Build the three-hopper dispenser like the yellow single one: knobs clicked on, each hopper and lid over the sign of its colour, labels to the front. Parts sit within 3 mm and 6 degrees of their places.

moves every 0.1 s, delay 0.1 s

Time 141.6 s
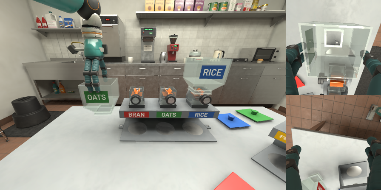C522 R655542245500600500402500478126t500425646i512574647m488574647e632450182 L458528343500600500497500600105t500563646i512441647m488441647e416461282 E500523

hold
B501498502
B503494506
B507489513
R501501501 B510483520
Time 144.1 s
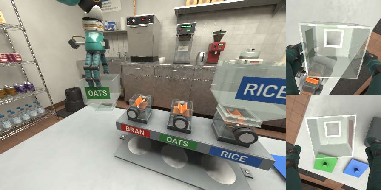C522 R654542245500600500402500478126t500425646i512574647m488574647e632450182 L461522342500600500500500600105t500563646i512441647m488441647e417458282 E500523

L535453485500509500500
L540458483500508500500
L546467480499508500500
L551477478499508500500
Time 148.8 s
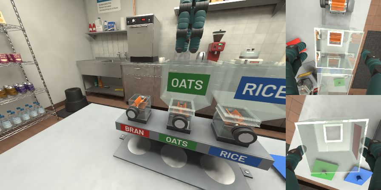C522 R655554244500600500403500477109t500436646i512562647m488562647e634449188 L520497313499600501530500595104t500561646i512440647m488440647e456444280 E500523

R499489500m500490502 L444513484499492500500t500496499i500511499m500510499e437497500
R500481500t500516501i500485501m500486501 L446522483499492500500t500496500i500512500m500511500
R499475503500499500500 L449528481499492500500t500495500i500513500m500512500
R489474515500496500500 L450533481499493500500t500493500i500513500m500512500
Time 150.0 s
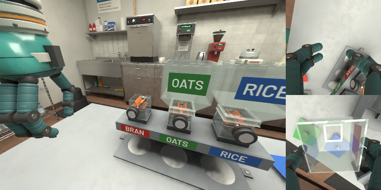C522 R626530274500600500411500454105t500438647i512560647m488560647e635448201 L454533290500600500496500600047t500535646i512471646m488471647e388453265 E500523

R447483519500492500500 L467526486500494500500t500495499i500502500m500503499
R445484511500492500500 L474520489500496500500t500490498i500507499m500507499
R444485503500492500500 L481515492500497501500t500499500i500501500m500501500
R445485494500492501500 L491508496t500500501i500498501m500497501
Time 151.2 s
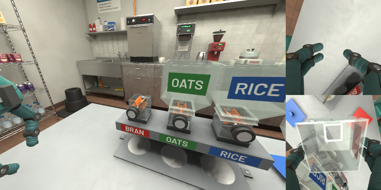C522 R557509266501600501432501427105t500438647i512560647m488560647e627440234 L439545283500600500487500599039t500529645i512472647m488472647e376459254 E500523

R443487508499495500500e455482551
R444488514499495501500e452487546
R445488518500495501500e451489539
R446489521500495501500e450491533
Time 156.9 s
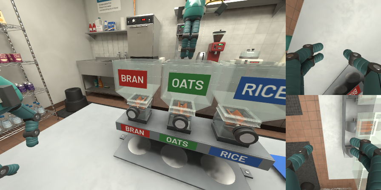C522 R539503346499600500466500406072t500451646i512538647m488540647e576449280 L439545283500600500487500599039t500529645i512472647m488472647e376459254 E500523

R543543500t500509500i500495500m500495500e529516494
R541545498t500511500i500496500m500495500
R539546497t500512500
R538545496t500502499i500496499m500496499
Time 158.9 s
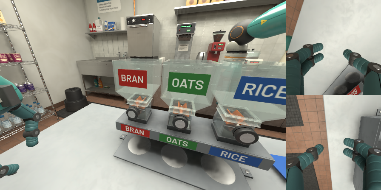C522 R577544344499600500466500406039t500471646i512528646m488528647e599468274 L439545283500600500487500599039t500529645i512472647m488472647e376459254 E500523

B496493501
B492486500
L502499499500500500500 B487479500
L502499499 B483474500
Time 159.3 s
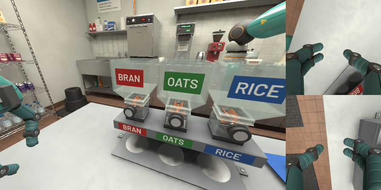C522 R577544344499600500466500406039t500471646i512528646m488528647e599468274 L439545283500600500487500599039t500529645i512472647m488472647e375459254 E500523

B480470500
B479468500
B479467501
B479468501
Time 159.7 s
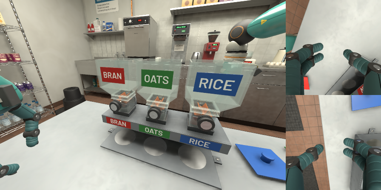C522 R577544344499600500466500406039t500471646i512528646m488528647e598468275 L439545283500600500487500599039t500529645i512472647m488472647e374459255 E500523

R500501500 B481471500
B483475500
B487480500
B491487500
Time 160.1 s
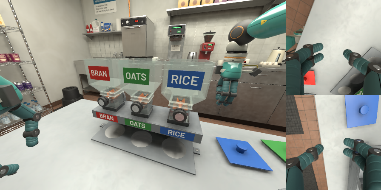C522 R577544344499600501466500406039t500471646i512528646m488528647e598468275 L439545283500600500487500599039t500529645i512472647m488472647e374459255 E500523

R499500501 B496494500
hold
hold
hold
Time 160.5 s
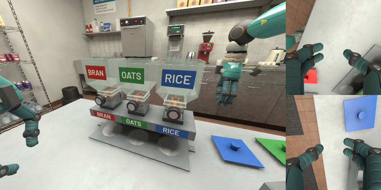C522 R577544344499600500466500406039t500471646i512528646m488528647e600468274 L439545283500600500487500599039t500529645i512472647m488472647e376459254 E500523

hold
hold
hold
hold
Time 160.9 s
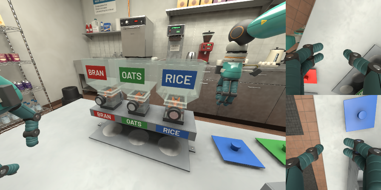C522 R577544344499600500466500406039t500471646i512528646m488528647e599468274 L439545283500600500487500599039t500529645i512472647m488472647e376459254 E500523

R501509488500499500500 L512504495
R503519475500497500500 L526508489
R506529463500496500500 L540513484
R506533457500495500500 L548516481
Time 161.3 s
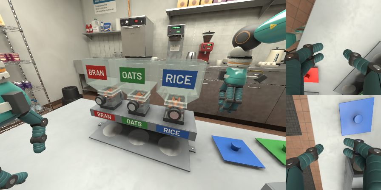C522 R578550337500600501469500405040t500471646i512528646m488528647e604468271 L446547280500600500487500599039t500529645i512472647m488472647e379461258 E500523

R506533457499495500500 L552518479e542521538
R505528463499495500500 L554519480e548522536
R503523472499496500500 L554519481e552525532
R502517480 L554518481e554526526
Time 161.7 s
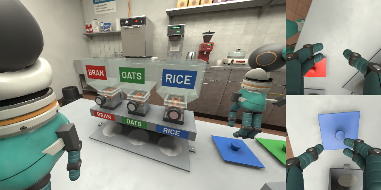C522 R580563319500600500476500403040t500471646i512528646m488528647e614470263 L469556271500600500487500599039t500529645i512472647m488472647e396470274 E500523

R501510489500499500500 L553519481e556527521
L552517481e555525515
L545516481e549522509
L538513483500500499500
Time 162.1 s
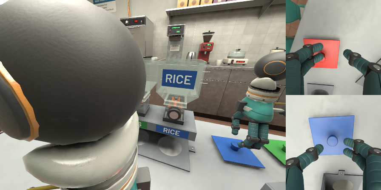C522 R581567315500600500478500403040t500471646i512528646m488528647e616471260 L492563262499600499487501599039t500529645i512472647m488472647e421481283 E500523

L528510486
L519507488
L509504493
L503501498
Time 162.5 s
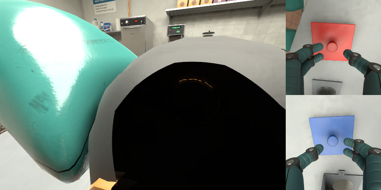C522 R581567315500600500478500403040t500471646i512528646m488528647e616471260 L503567257500600499487501599039t500529645i512472647m488472647e436488284 E500523

hold
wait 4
L499499500
R500500499
hold
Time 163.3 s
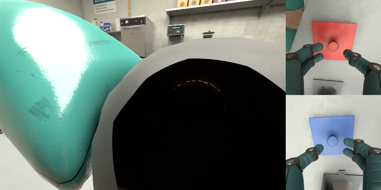C522 R581567315500600500478500403040t500471646i512528646m488528647e616471260 L503567256500600499487501599039t500529645i512472647m488472647e437488284 E500523

hold
hold
R501509502
R502519504t500504500i500496500m500496500
R502521503t500504499i500497499m500497499
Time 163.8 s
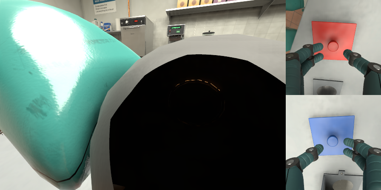C522 R581568316500600500478500403040t500471646i512528646m488528647e616472261 L503567257500600500487500599039t500529645i512472647m488472647e436488284 E500523

R501517501t500503500i500497500m500497500
R500513500500500500500t500505500i500496500m500495500
R499509500
R500504500t500505500i500496500m500495500
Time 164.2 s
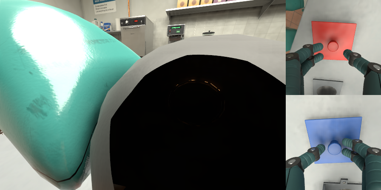C522 R581576316500600500478500403031t500476645i512524646m488524647e614477262 L503567257500600500487500599039t500529645i512472647m488472647e436488284 E500523

Rt500505500i500496500m500495500
R500500500t500505500i500496500m500495500
Rt500505500i500496500m500495500
R500495500t500502500i500496500m500498500
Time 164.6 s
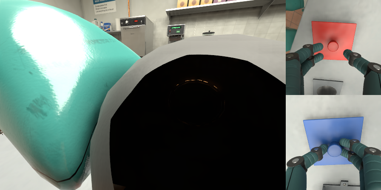C522 R581577316500600500478500403020t500482646i512519646m488518647e614477262 L503567257500600500487500599039t500529645i512472647m488472647e436488284 E500523

R500489500t500499500i500496501m500500499
R500481501i500496500m500500499
R499473500i500495500
R494463501499500500500t500504499i500498499m500498500
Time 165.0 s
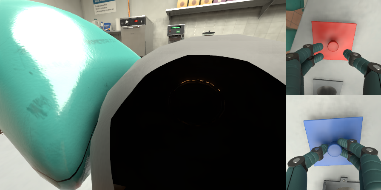C522 R581573316500600500478500403018t500482646i512516647m488518646e615475262 L503567256500600499487501599039t500529645i512472647m488472647e436488284 E500523

R488456504499501501500t500511496i500494498m500493498e500476500
R485450504499502501500t500516494i500490496m500489497
R485445503498502500500t500516493i500488495m500488495
R486442502499502500500i500488495m500487495
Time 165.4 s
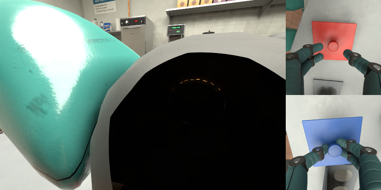C522 R577554317499600499476499403013t500485645i512514647m488517646e616465261 L503567256500600499487501599039t500529645i512472647m488472647e437488284 E500523

R487443501499502500500i500488495
R487444500499502500500
R485444500499502500500e493475499
R482444500e490475501
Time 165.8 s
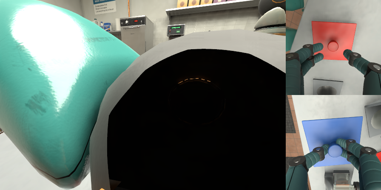C522 R571528318499600498473498404012t500486645i512513646m488516646e615454259 L503567257500600500487500599039t500529645i512472647m488472647e436488284 E500523

R480445500499501500500e488477503
R476448499498502500500
R472449501498502501500
R463458504499502501500
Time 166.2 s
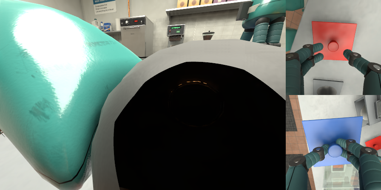C522 R563505317500600497471497404012t500486645i512513646m488516646e610444261 L503567256500600499487501599039t500529645i512472647m488472647e436488284 E500523

R455470507499502500500
R449484510
R448496513499502500500
R453503513
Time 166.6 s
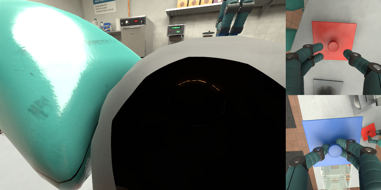C522 R544491320499600495469495405012t500486645i512513646m488516646e596439269 L503567256500600500487501599039t500529645i512472647m488472647e437488284 E500523

R461505511
R470505508
R479504506
R489503503500501500500
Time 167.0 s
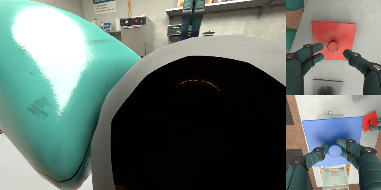C522 R526492325499600494467494406012t500486645i512513646m488516646e581440276 L503567256500600500487500599039t500529645i512472647m488472647e437488284 E500523

R497501501
hold
hold
R505505499501502500500 L499510501
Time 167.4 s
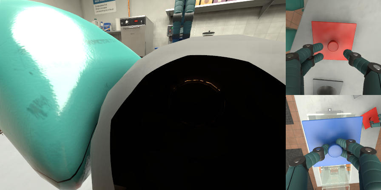C522 R523493325499600494466494406012t500486645i512513646m488516646e578441277 L503567256500600500487500599039t500529645i512472647m488472647e436488284 E500523

R508511498501504500500e509499497 L499520502t500496500i500504500m500504500
R507512499e507501498 L500521501t500496499i500503499m500503499
R503509500500501500500 L500517501t500498500i500503500m500503500
R500508500 L500513500t500496500i500505500m500505500
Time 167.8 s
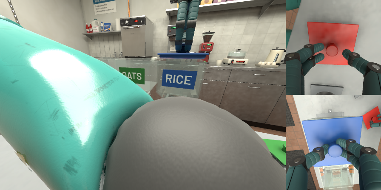C522 R526497325499600495463495407012t500486645i512513646m488516646e581441276 L503574257500600499487501599035t500526645i512474647m488475647e436492283 E500523

R499506500 L500509500
R499503500 L500505500t500496500i500505500m500505500
R500502500t500513495m500486495 Lt500496500i500505500m500505500
L500500500t500496500i500505500m500505500
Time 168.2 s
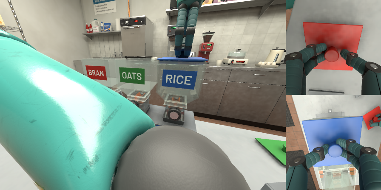C522 R526499325499600495463495407012t500486645i512513646m488516646e581442277 L503578257500600499487501599026t500522645i512479647m488479647e437495282 E500523

Lt500496500i500505500m500505500
R500500500 Lt500496500i500505500m500505500
Lt500501500i500505500m500501500
Rt500510496i500492497m500490496 L500499500i500505500
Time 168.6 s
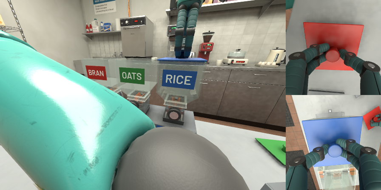C522 R526500325499600495463495407012t500485645i512513646m488516646e581442277 L503578257500600499487501599017t500518645i512485647m488484647e437495282 E500523

R500501500t500504499i500497499m500496499 L500495500t500494498i500503499m500506498
Rt500499500i500501500m500501500 L500489500t500487495i500506497m500510496
Rt500498500i500502500m500502500 L500481500t500489497i500504498m500507498
Rt500497500i500503500m500503500 L499474502t500490497i500505498m500508497e498481506
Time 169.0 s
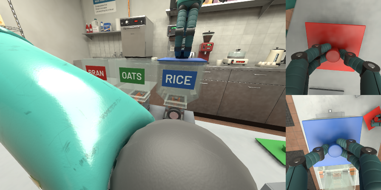C522 R526500325499600495463495407014t500485645i512514646m488517646e581442277 L503576257500600500487500599014t500517645i512488646m488485647e436494282 E500523

Rt500495500i500504500m500504500 L493467512499503500500t500489496i500507497m500510496
R500499500t500488501i500511500m500509500 L485461524499506500500t500488495i500508496m500512495
R500497500t500487501i500509500m500506500 L479456531499507500500t500487495i500509496m500513495
R500495500t500488501 L477454532499507500500t500486494i500509496
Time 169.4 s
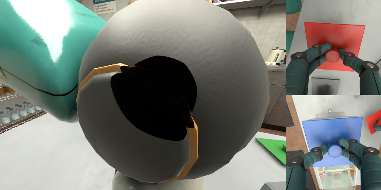C522 R526499325499600495463495407024t500480645i512520647m488522646e581442277 L500561262500600499491501600013t500516645i512488646m488485646e431482285 E500523

R500491500t500497500 L477452530499507501500
R500486500t500501500 L477451529500507501500
R500480500t500503500 L477450529500506500500
R503477499t500501500i500502500m500502500 L478450528499506500500
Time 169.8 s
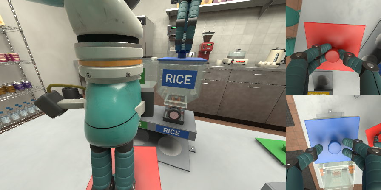C522 R526495325499600495463495407038t500471645i512526647m488526647e581440276 L490540276500600498502502600012t500516644i512488646m488485646e417466283 E500523

R519489494500499499500t500499500 L479449529499506501500e481469488
R539505490501497499500m500502500 L481450530499506501500
R550518490501496500500 L483451532499506501500
R552526491500497500500 L483453534500506501500
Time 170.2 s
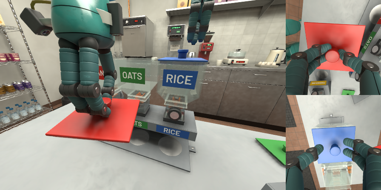C522 R534491323500600496465496407039t500471645i512527647m488527647e588438273 L481518289500600497511503599012t500516644i512488646m488485646e408454277 E500523

R550531493500497500500 L483455539500506500500
R548533494501497500500 L483459543499506500500
R547536495501497500500 L485467548499506501500
R547537495500497500500e526513482 L489476553500506501500
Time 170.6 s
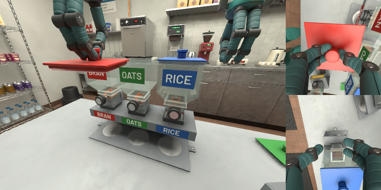C522 R556504320500600497469497405040t500471645i512528647m488528647e606445265 L473498306500600495520505598012t500516644i512488646m488485646e407447275 E500523

R546538496500498500500e523512482 L491487558500506500500
R545538496501498500500 L492496559500506500500
R545539496501497499500 L492504553500505501500
R545538496501497499500 L495506545501505501500
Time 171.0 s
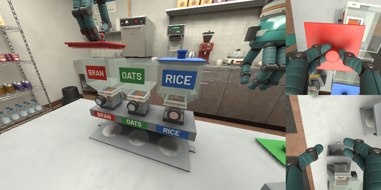C522 R576521318499600497473497404040t500471645i512528647m488528647e616451256 L468492330499600494529506596012t500516644i512488646m488485646e419447280 E500523

R545538495500497500500 L497506535
R545538495500497500500 L497506526501502501500
R544538496501497500500 L498504514
R544539496501497500500
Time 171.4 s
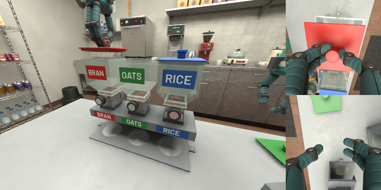C522 R596538316500600498478498403040t500471645i512528647m488528647e623458250 L466494346499600493534507594012t500516644i512488646m488485646e436449283 E500523

R543539496501498500500
R540538497501498499500 L500500500501500500500
R534535497501497499500e501514501
R527531497501497500500
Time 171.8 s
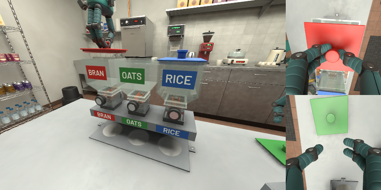C522 R615555315499600499481498402040t500471645i512528647m488528647e626466248 L466494347498600494534506594012t500516644i512488646m488485646e437450283 E500523

R519525498501498500500
R513519499 L500500500
R507510500
hold
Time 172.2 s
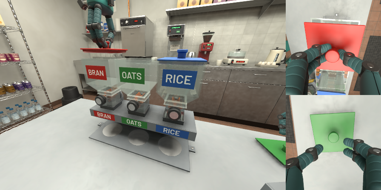C522 R624567314499600499484499401040t500471645i512528647m488528647e626471249 L466494347498600495534506594012t500516644i512488646m488485646e437450283 E500523

hold
hold
hold
hold
R502509500 L496505502
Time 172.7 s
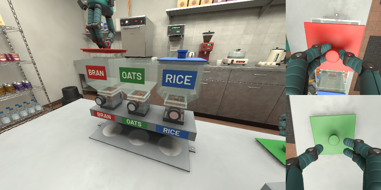C522 R624567314499600500484499401040t500471645i512528647m488528647e626472249 L466494347498600495534506594012t500516644i512488646m488485646e437450283 E500523

R504518500t500504500i500496500m500496500 L493511503499501499500
R503520500t500504499i500497499m500497499 L495512502
R500516501t500503500i500497500m500497500 L499509500
R500513500t500504500i500496500m500495500 L500507499
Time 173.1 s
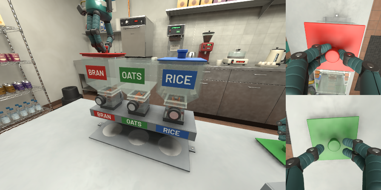C522 R625573314499600499484499401035t500473645i512525646m488526646e625475250 L465498348499600494535506593012t500516644i512488646m488485646e436452284 E500523

R500509499 L500506500m500514495
R500504500t500504500i500496500m500496500 L500504500
Rt500504500i500496500m500496500 L500502500
Rt500504500i500496500m500496500
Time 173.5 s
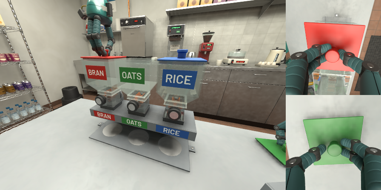C522 R625577314499600500484499401027t500478645i512522646m488521646e624478251 L465501348499600494535506593012t500516644i512488646m488485646e434453284 E500523

Rt500504500i500496500m500496500
Rt500504500i500496500m500496500 L500500500
Rt500504500i500496500m500495500
Rt500499500i500496500m500501500 Lt500490496i500506498m500511496
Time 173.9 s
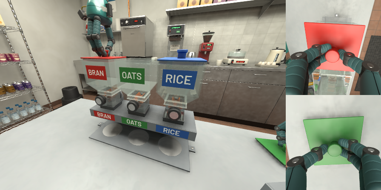C522 R625577314499600500484499401018t500482645i512517646m488517647e624478251 L465501348499600494535506593012t500516644i512488646m488485646e434453284 E500523

R500495500t500503499i500498499m500498499 L500501500t500497499i500502499m500504499
R500490500t500509497i500495498m500493498 Lt500501500i500499500m500499500
R500481500t500513495i500493497m500491497 Lt500502500i500498500m500498500
R497474502500498500500t500511496 Lt500503500i500497500m500497500
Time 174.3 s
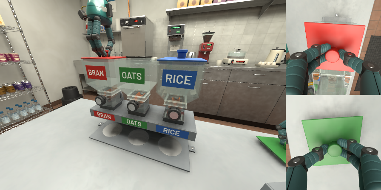C522 R625574314499600499484499401014t500484645i512515646m488516646e624477251 L465501348499600494535506593015t500517644i512487646m488484647e434453284 E500523

R484470508500490500500i500492497m500491497 Lt500505500i500496500m500496500
R468469513499482500500t500511496i500491497m500489496 L500500500t500511501i500489500m500491500
R460466517499480500500t500513495i500490497m500488496 L500498500t500512501
R457463519499480500500t500514494i500489496m500487495 L500495500t500512501
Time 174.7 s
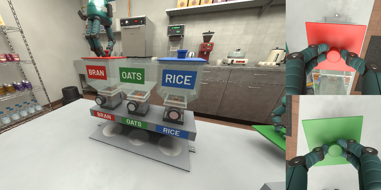C522 R616561318500600499503499400013t500485645i512515646m488515646e624470251 L465501348499600494535506593028t500524645i512480646m488477647e434453284 E500523

R458461519499481500500 L500491500
R459458519499483500500e484482517 L500486500t500499501
R461457518499484500500 L500479500t500496501i500499501
R463458518500485500500 L500476498t500495500
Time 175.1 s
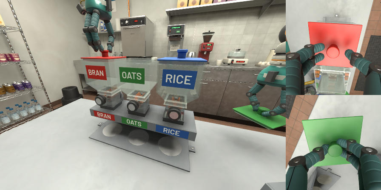C522 R598543326501600498530498405012t500485645i512514646m488515646e619463257 L464496348499600494535506593039t500531646i512475646m488474647e436451284 E500523

R469463516500487500500 L499481489
R475469513499489499500 L496489478
R476471512499490499500 L494492472
R472467514500488500500 L494491464500500500500
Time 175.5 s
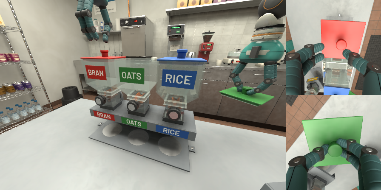C522 R585528332502600498548497412012t500485645i512514646m488515646e611458264 L464489341499600494535506593036t500527646i512474647m488474647e430447282 E500523

R468462516500486500500 L494490455
R464457516500486500500 L492490450e457484479
R462456514499486500500 L492490449e462481477
R460456512500487500500 L493490454e470486480
